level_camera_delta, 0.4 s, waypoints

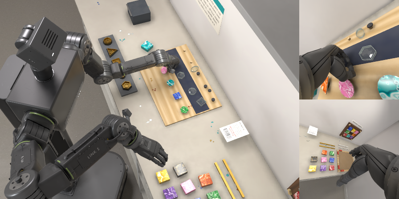R -15 1082 453, 0 100 0, 97 0 -24, 81, tips 13 -10 103, 18 89 104, 3 90 105, -11 90 102, -24 88 86. L 104 1523 1130, -1 100 0, -68 0 -73, 6, tips 15 -25 91, 15 -51 92, 5 -37 57, -8 -34 51, -18 -33 46. Base. Camera 1531, -1 85 52, 100 2 0

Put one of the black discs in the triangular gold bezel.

R500500500500500500500 L496477501500500500494t500496499i501503498m500500499r500500500l500499499 B500500500
